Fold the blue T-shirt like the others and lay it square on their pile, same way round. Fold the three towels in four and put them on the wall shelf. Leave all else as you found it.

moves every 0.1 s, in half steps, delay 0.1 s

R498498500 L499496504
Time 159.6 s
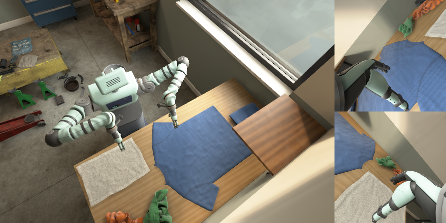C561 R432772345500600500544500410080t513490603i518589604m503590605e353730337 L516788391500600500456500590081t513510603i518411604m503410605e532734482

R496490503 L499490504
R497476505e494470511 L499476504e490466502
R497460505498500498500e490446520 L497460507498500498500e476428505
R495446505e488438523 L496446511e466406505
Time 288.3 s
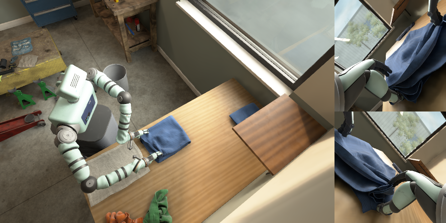C561 R488826337534592521577460549057t513505604i518574605m504574605e396769284 L462826379534592521423540451056t513495604i517426605m504426605e434745413

R492496502 L494496499502500498500e497508496
R492494502
L496496501
hold
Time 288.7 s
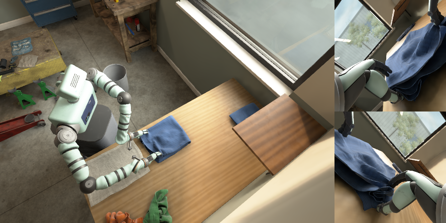C561 R487825337534592521577460549057t513505604i518574605m504574605e395769283 L462825378535591522423541451056t513495604i517426605m504426605e433746413

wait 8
R497496505
hold
hold
R497500505 L498502502
R497504505 L498506502e503514504
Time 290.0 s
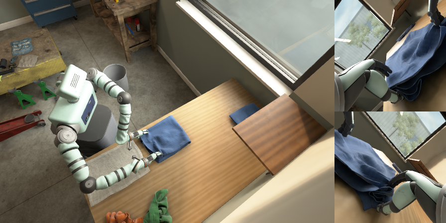C561 R487825337534592521577460549057t513505604i518574605m504574605e395769283 L462825378535591522423541451056t513495604i517426605m504426605e433746413

R497506505 L498506502e506520507
R497506505 L500506502e506520507
R497506505 L498506502e503518505
R496506503 L498506502e503516504
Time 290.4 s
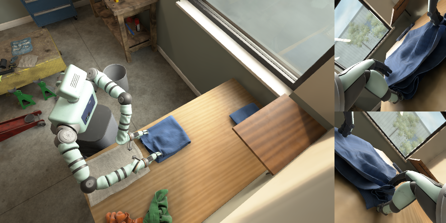C561 R487828337534592521577460549057t513505604i518574605m504574605e395770283 L462828378534591522423541451056t513495604i517426605m504426605e434749413

Le502512502
R496502503
L500502502
Lt499502500
Rt500503500i500498500m500497500 Lt500497500i500504500m500503500
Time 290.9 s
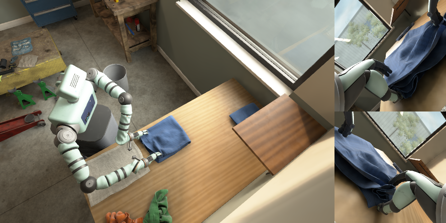C561 R487828337534592521577460549055t512506604i518574605m504574605e395771283 L461828378534591521423540451055t513494604i517426605m504426605e435751414

R499502504t500505500i500495500m500495500 L501502504t500495500i500506500m500505500
R501502506t500505500m500495500 L503504505i500506500m500505500
R503502505t500505500i500495500m500495500 L505504505t500495500i500506500m500505500
R501502506t500504500i500495500m500495500 Lt500496500i500505500m500505499
R501502506t500504500i500495500m500495500 L503504505t500496500i500505500m500505499
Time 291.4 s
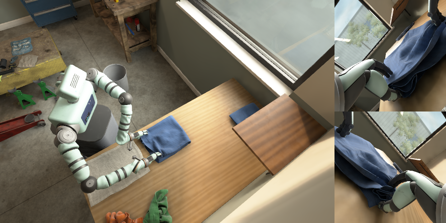C561 R488828337534592521577460549045t512511604i518569605m504569605e396771284 L462828378534592521423540451044t513489604i517433605m504432606e435751414

R501502506t500504500i500495500m500495500e505500505 L503504505t500496500i500505500m500505500
R501502506i500495500m500495500e505500505 L503502505t500497500i500504500m500504500
R502502508t500503501i500495500m500495500e505502505 L505502505t500497500i500504500m500504500
R502502508t500503501i500495500m500495500e505502505 L505504505t500497500i500504500m500505500
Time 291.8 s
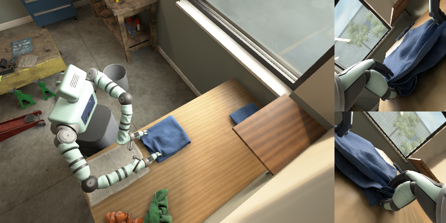C561 R488829338534592521577460549034t513516604i518563605m504563605e396771284 L462829379534591522423540451033t513484604i517439605m504437605e435751415

R501502506t500503500i500494500m500495500e505502505 L503504505t500497500i500504500
R501504506t500504500i500494500m500495500e505504505 L503502505i500504500m500504500
R501504506t500505500i500494500m500495500e505504505 L505504505t500498501i500504500m500504500
R503504505i500494500m500495500e505502505 L505504505t500498501i500504500m500505500e497500495
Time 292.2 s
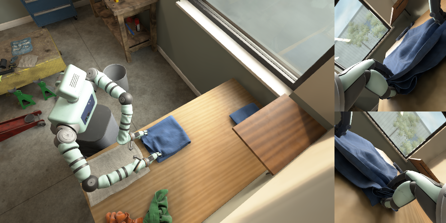C561 R489829338534592521577460549024t512520604i518557606m504557605e397771285 L463829379534591522423541451025t513480604i517443605m504442605e435752415

R503504505t500504500i500494500m500495500e507502505 L504504507t500498501i500504500e494496493
R501504506t500504500i500493500m500494500e505502505 L503504505t500498500i500504500m500505500
R501504506t500504500i500492499m500494499e505502505 L505504505t499497500i500504500m500505500
R502504508t500504500i500491499m500494499e505502505 L506504507i500504500m500505500
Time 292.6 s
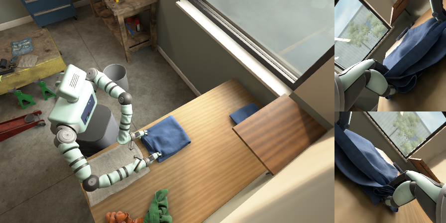C561 R489830339534592521577460549015t513524604i518552606m504552606e398771286 L464830379534591522423541451016t513476604i517448605m504447605e435751414

R502506508t500501500m500494499e505504505 L503504505i500505500m500505500
R501506506i500497499m500494500e505504505 L503504504t499498501i500505500m500506500
Rm500494500e503504504 Li500506500m500506500
R499506504500500500500t500501500m500493499 Lt499497501i500507500m500507499
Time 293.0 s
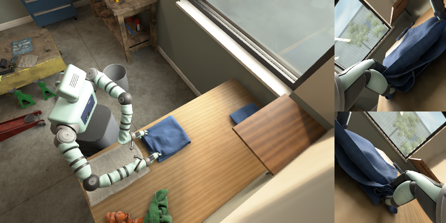C561 R490830339534591521577459549011t513524605i518549607m504547606e398771286 L464830380535591522423541451010t513474604i517451606m504451606e435751414

Rt500503499i499495498m500497498 Lt499501500i500508499m500502498
Rt502519494i499485494m500492495 Li500509498
Rt504534484i498475488m501487492 Lt500491497m500506497
Rt506542475i497470483m501483490 Lt502474490i498518491m500512495
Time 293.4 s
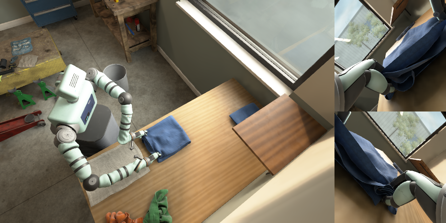C561 R490830339535591522577459549009t513525604i518547605m504546606e398771286 L464830380535591522423541451008t513474605i518455606m504451606e435751414

Lt505461479i497527484m501517492
Rt506541475i497472483 Lt506458474i496530481m501517491
Ri497471482
Rt506541475m502484491 Lm502516491
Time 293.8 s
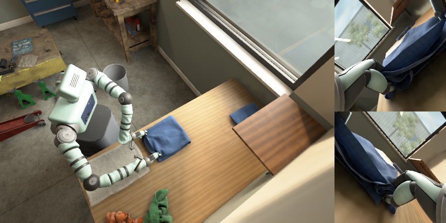C561 R490830339535591522577459549005t513527604i518545605m503544605e398771286 L465830380535591522423541451002t514470604i518456606m503455605e435751414

R498506502t506542474i497470482m501483491 Li496531481m501517491
Lt505460474
Ri497469482m502483490
Rm501482490 Li496532480m502517490
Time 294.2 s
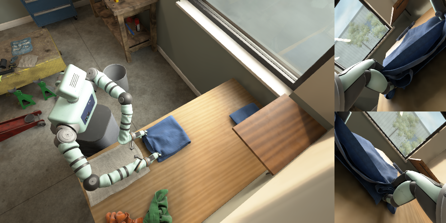C561 R490830339535591522577459549004t513527604i518545606m504543606e398771286 L465830380535591522423541451002t514470604i518456606m503455606e435751414

Rt506543474 Lt506459473
R498500502t507544473i496469481 L501498504
R501490504498500502500 L501488506498500502500m502517490
R503482505497500505500i496469480 L503480505497500505500m502517490e506478507
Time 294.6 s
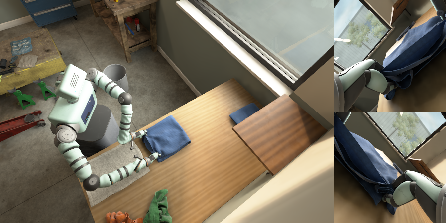C561 R490829339535591522577459549004t513526605i518544606m503543606e398771286 L465829380535591522423541451001t514470604i518456606m503456606e435751414

R502476508m502482489 L504476507e503472505
R500472508496502503500 L504472507498500502500e504476507
R502470508 L501472506496500503500e504478509
R501470506498500502500 L503472505496500503500e504478509
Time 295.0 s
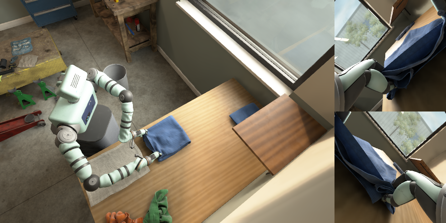C561 R491825340532592520578462549004t513526605i518543606m503543606e399769286 L466825381532592520422538451000t514470604i518457606m504458605e436745416

R501472506499498504500 L503474505499500504500e506484511
R502474508497500505500 L503474505i496531480e507486513
R502472508 L503474505498500502500
R499478506498500500500 L503478504
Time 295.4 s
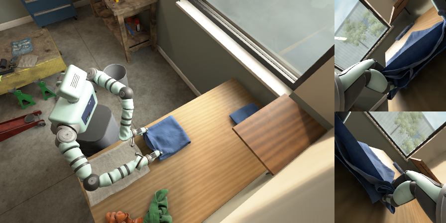C561 R492820340530594519579465550004t513526605i518543606m503543606e400765286 L467820381530593519421536450000t514470604i518457606m504458605e437740419

hold
hold
hold
hold
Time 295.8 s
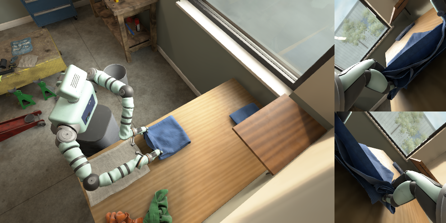C561 R493817341530594518579465550004t513526605i518543606m503543606e401763286 L467817382530594518421535450000t514470604i518457606m504458605e438738420

hold
R508476511 L508476511
R518454517 L518456517
R521446520502500498500 L520450518
R518448519 L520448518502500498500
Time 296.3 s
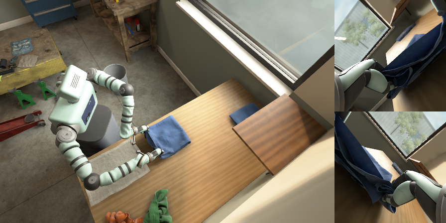C561 R495813342529594518579465550004t513526605i518543606m503543606e402761287 L469813383530594518421535450000t514470604i518457606m504458605e438734422

R518448517 L522448516
R520448516502500498500 L522448516502498498500
R520448518 L520448518
R520448518502500498500 L520450518502500498500
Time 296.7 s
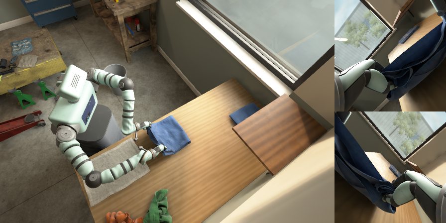C561 R500802345531593519579464550004t513526605i518543606m503543606e406757289 L475802386531593519421536450000t514470604i518457606m504458605e438726426

R520448518 L522450518
R518450519501502496500e521478520 L522450518502500498500e499478525
R518450519 L521450520503502495500e501480522
R519450521501502496500 L521450520503502495500
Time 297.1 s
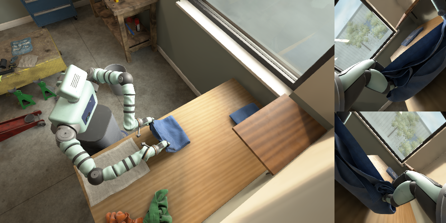C561 R505791349532592520578462549004t513526605i518543606m503543606e409752292 L480791390532593520422538451000t514470604i518457606m504458605e438719432

R518450519503502495500 L521450520503502495500t505458473
R518448519503502495500 L522450520
R518450519503502495500 L521452520501500496500
R519450521 L521450520503502495500
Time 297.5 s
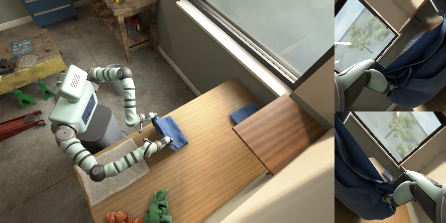C561 R510781353535591522578459547004t513526605i518543606m503543607e413749296 L485781394535591522422541453000t514470604i518457606m504458605e437713436

R519450521501500496500t507545472 L521450520503502495500m501516490
R518448519501502494500 L521450520501500496500
R518450519503502495500 L521450522501500496500
R518450519503502495500 L521450520503502495500i495532479
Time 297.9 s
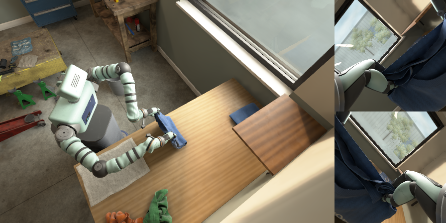C561 R515770356538590522577456546004t512526605i518543606m503543607e416745301 L490771398538590523423544454000t514469604i518456606m504458605e435707441

R515450521501502496500 L521452522503504495500
R513452522501504496500 L522454526501504496500
R509456525503506495500 L521456530501504496500
R506460527503506495500e509476525 L521458534503504495500e501494536
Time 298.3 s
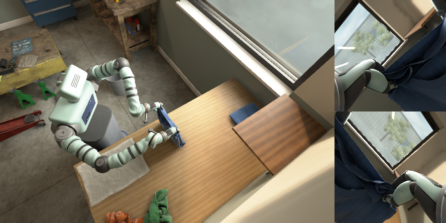C561 R519760360541588523577453544004t512526605i518543606m503543607e419741306 L496760402541588523423547456000t515469604i518456606m504459605e433703446

R502460530501506496500 L522460536503506495500
R502458530501506494500 L520460537501506496500
R502458528501506496500 L520460537501506496500
R501458526503506495500 L519460535501506494500
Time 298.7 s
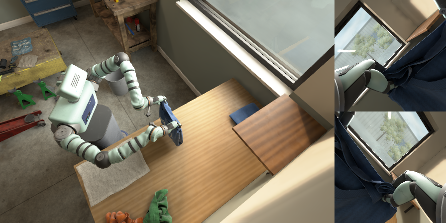C561 R521752366545586523577450540004t512527604i518543606m503543607e420736311 L501752410544587523423550460000t515469604i518456606m504459605e432700455

R502460528503506495500 L519460535503506495500
R504460528501506496500 L519460535503506495500
R503460526501506496500 L521458534501506496500
R501462524501504496500 L519462533501504496500
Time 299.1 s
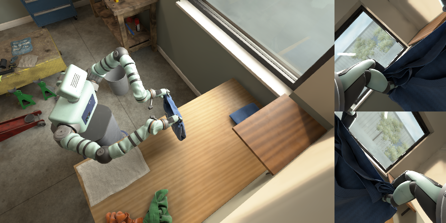C561 R523744372548585522577447535004t512527604i518543606m502544607e422731316 L507744417548585522423553465000t515469604i518456606m504459605e431698463

R499476516502502498500 L510476520
R497490505502502498500
L498496498
hold
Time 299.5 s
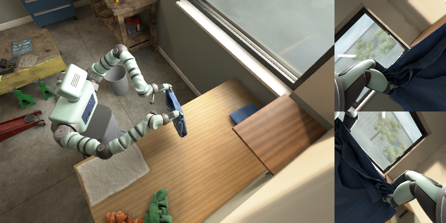C561 R524739376550584521577445533004t512527604i518543606m502544607e423729319 L510739422550584522423554466000t515469604i518456606m504460605e430698467

L496496499500502500500
hold
R496496499
R495498497
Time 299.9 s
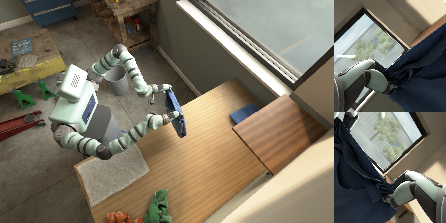C561 R524739376551584521577445533004t512527604i518543606m502544607e423729319 L510739421550584521423554467000t515469604i518456606m504460605e430698467

hold
hold
hold
hold
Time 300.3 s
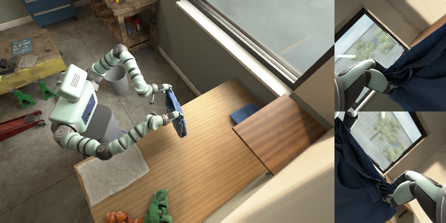C561 R524739375551584521577445533004t512527604i518543606m502544607e422729319 L510739421550584521423554467000t515469604i518456606m504460605e430698467

hold
hold
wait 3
R484496520500506498500 L506496519502506498500
R472496541500512498500 L514496538501512496500
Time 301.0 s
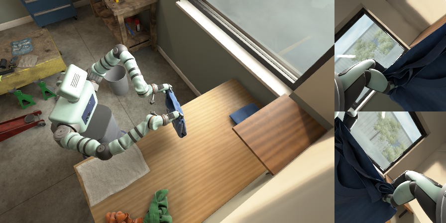C561 R524739375551584521577445532004t512527604i518543606m502544607e422729319 L510739422550584521423555468000t515469604i518456606m504460605e430698467

R468494552501514496500 L514496546499514494500
R468494552501516496500m503480488e502486520 L514494548501516494500
R467494548501516496500e505486525 L516494546501516496500
R469496545501516496500e503490526 L517496541501516496500
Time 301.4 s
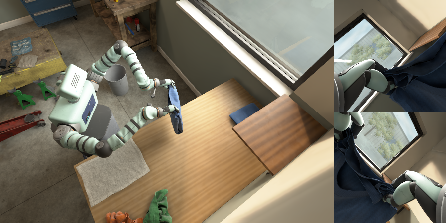C561 R518738386555582515579443523004t511527604i518543606m502544607e422725321 L514738432556582516422558477000t515469604i518456606m504460605e429700478

R471496545501514496500 L517496541501516496500
R470496543501514496500 L517494541501514496500
R469494545501516494500 L515494542501514494500
R469494545501516494500 L513496542501516494500
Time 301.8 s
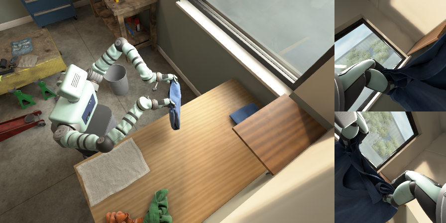C561 R512738396560580509579440514004t511527604i518542606m503544607e423723327 L519738441559580510421560486000t516469604i518456606m504460605e427704490

R469496545501514496500 L515494544501516494500
R469496545501514496500 L517494543501514496500
R470496543501516496500 L516494540501514496500
R471496539501516496500 L514496538501514496500
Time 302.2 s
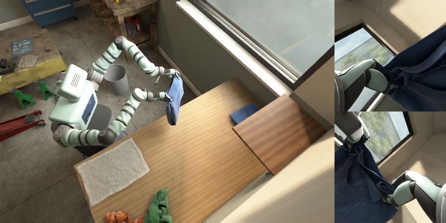C561 R506738406563577503577437505004t511527604i518542606m503544608e424722336 L523738450563578503422563496000t516469604i518456606m504460605e425709500

R481496524 L507496523501510496500
R491496506 L499496506
hold
L497494495
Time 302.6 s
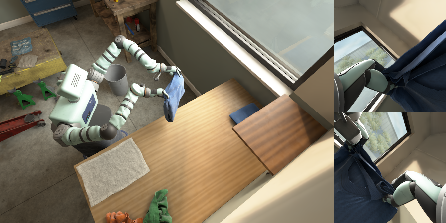C561 R503738411564577499577436500004t511527604i518542606m503544608e425721342 L525738455565576500424565501000t516469604i518457606m504460605e423712504

hold
hold
hold
R498496498
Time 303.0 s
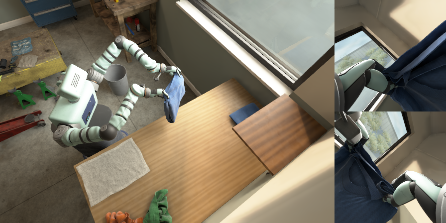C561 R503738411564577499577436500004t511527604i518542606m503544608e425721342 L525738454565576500424565500000t516469604i518457606m504460605e423712504

hold
hold
hold
R495496497
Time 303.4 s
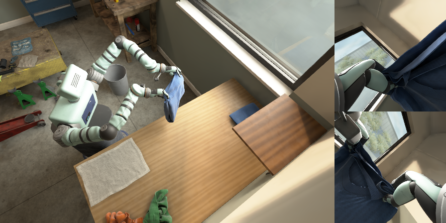C561 R503738411564577499577436500004t511527604i518542606m503544608e425721343 L525738454565576500424565500000t516469604i518457606m504460605e423712504

hold
Le502488489
L497496496e498474480
L497496496500500500500e497468474
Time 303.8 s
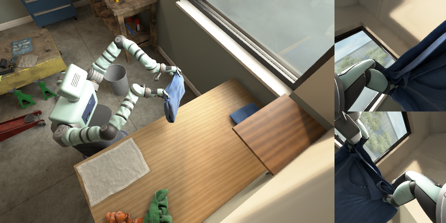C561 R503738411564577499577436500004t511527604i518542606m503544608e425721342 L525738454565576500424565500000t516469604i518457606m504460605e423711504

Le494466473
Le496466470
hold
hold
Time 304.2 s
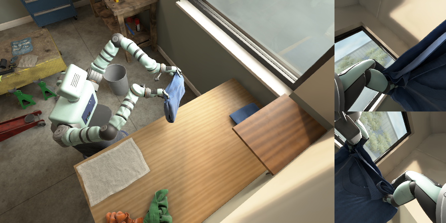C561 R503738411564577499577436500004t511527604i518542606m503544608e425721342 L525738454564576499424565500000t516469604i518457606m504460605e421703499

hold
hold
hold
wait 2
B501503498
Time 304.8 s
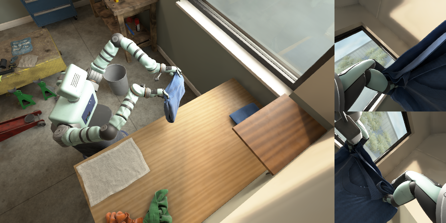C561 R503738411564577499577436500004t511527604i518542606m503544608e425721342 L525738454564577500423564500000t516469604i518457606m504460605e420703498

B504509496
B506514494
B508519491
B511524488
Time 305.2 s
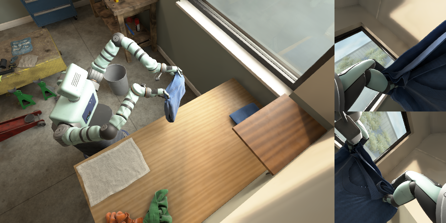C561 R505737411564576499576436499004t511527604i518542606m503544608e426721345 L527737455564576499424564501000t516469604i518457606m504460605e424703500

B513529486
B515533485
B517538482
B518542480
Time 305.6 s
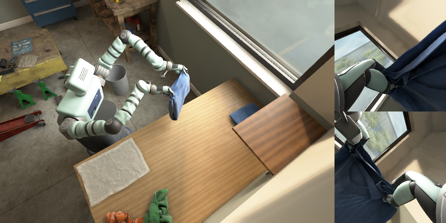C561 R513738416564577496576436496004t510527604i518542606m503544608e431721353 L537738459564577496424564504000t516469604i518457606m504460605e435703508

B520546478
B522550477
B524553475
B526555473
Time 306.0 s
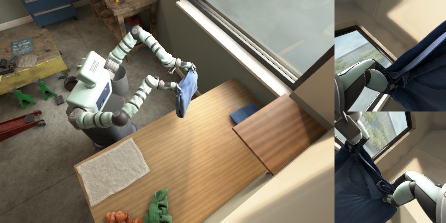C561 R526738423564577492576436491004t510527604i518542606m503544608e440721365 L553737464564576492424564509000t516469604i518457606m504460605e454703520

B527558472
L498496498 B527561471
B528563470
B530564470
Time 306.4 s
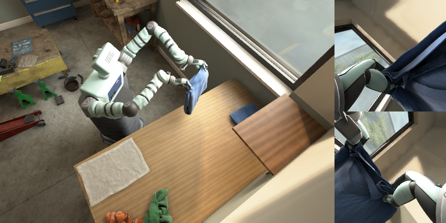C561 R543738430563577486575436484004t510527604i518542606m503544608e452721380 L574738469563577486425564516000t516469604i518457606m504460605e480703533

B530565469
B530565468
B530565468
B530566469
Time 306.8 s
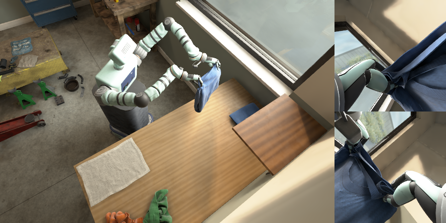C561 R563738437561577480573436477003t510527604i518542605m503544608e468721395 L597738473561577480427564523000t516469604i518456606m504461605e510703545

B530565469
B530565469
B529563470
B528561471
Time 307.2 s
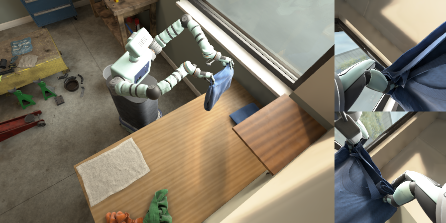C561 R584738442559577475571436470003t509527604i518542605m503544608e485721409 L621738474559577474430564530000t516469604i518456606m504461604e541703555

B527559472
B525556473
B524553474
B523550476
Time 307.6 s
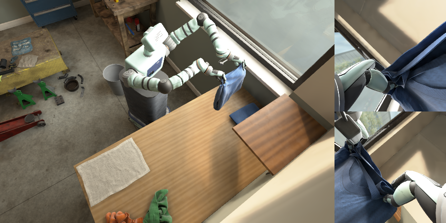C561 R603738444557577469568436464003t509527604i518542605m503544608e501721420 L643738473557577469432564536000t516469604i518457606m504461604e570702560

B521547478
B519543480
B517539482
B515535484
